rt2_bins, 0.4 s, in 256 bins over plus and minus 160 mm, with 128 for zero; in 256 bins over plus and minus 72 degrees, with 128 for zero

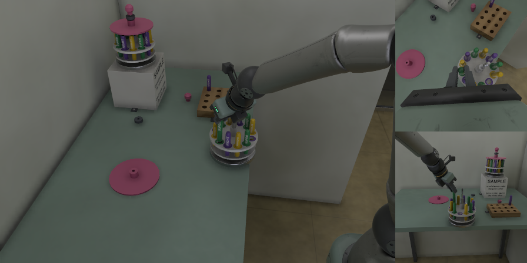R 447 -327 166, 36 -44 -82, -77 -64 0, 15. Base. Camera 378 486 767, 13 -77 -62, -99 -15 -2

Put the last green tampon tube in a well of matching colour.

0 128 128 114 128 128 128 223 128 128 128
